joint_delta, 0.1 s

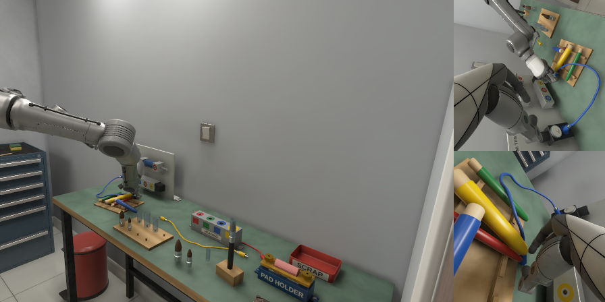R joints 64 50 -105 86 1 2 42, 673 -139 22, 41 2 -91, 10 99 7, 13, tips 16 30 122, 18 71 124, 7 47 80, -11 44 71. L joints 68 63 -85 133 23 -41 13, 583 79 244, 64 3 -77, -4 100 0, 13, tips 16 -29 122, 18 -71 123, 7 -47 80, -10 -44 71. Torso joints 808. Base. Camera -74 -1258 567, 78 58 -22, 61 -79 6

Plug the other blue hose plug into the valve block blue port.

R493490500480497524487501t500500500i500500500m500500500r500500500 L500500500500500500500501t500500500i500500500m500499500r500500499 B500500500
